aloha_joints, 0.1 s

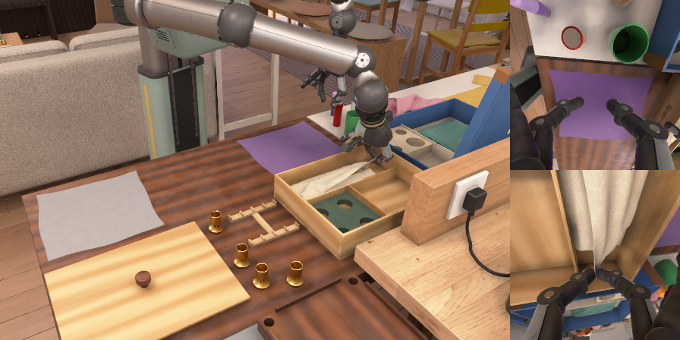R joints 92 -5 -120 34 -52 45 -22, 692 57 874, -5 44 -90, -97 18 14, 0, tips 0 -8 144, 23 102 129, 0 8 144, -23 102 130. L joints 115 39 -118 120 -66 13 -25, 452 161 925, -2 -9 -100, 97 -26 0, 30, tips 0 25 144, 23 -102 129, 0 -23 147, -23 -102 129. Torso joints 697. Base. Camera 1177 -901 1505, -58 60 -55, 72 70 0
[2.015, 0.683, -2.060, 2.103, -1.143, 0.230, -0.445, 0.24, 0.000, 0.025, 0.144, 0.023, -0.102, 0.129, 0.000, -0.023, 0.147, -0.023, -0.102, 0.129, 1.606, -0.091, -2.098, 0.594, -0.901, 0.789, -0.388, 0.00, 0.000, -0.008, 0.144, 0.023, 0.102, 0.129, 0.000, 0.008, 0.144, -0.023, 0.102, 0.130, 0.697, 0.000, 0.000, 0.000]

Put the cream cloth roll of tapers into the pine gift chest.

[2.015, 0.683, -2.060, 2.103, -1.143, 0.230, -0.445, 0.24, 0.000, 0.025, 0.144, 0.023, -0.103, 0.130, 0.000, -0.023, 0.147, -0.023, -0.102, 0.129, 1.605, -0.096, -2.105, 0.583, -0.898, 0.798, -0.388, 0.00, 0.000, -0.005, 0.143, 0.023, 0.102, 0.129, 0.000, 0.006, 0.143, -0.023, 0.105, 0.126, 0.697, 0.000, 0.000, 0.000]
